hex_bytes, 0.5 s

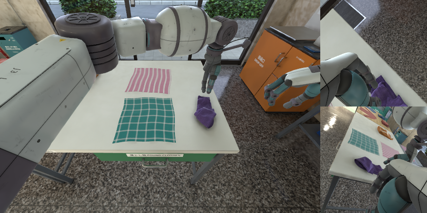R 459 340 326, 0 100 0, -93 0 38, 31, tips 21 32 153, 30 83 155, 6 84 154. L 239 399 473, -12 80 -59, -16 -60 -78, 23, tips 21 -36 153, 30 -79 155, 6 -80 155. Base. Head 0 48. Camera 1277, 0 74 67, 100 0 0

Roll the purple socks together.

800800800800800800BD98008008008008008008008008007F88DC7CB9B37D8843A468018948007FA75B7F77FF76D7FE800800800800800
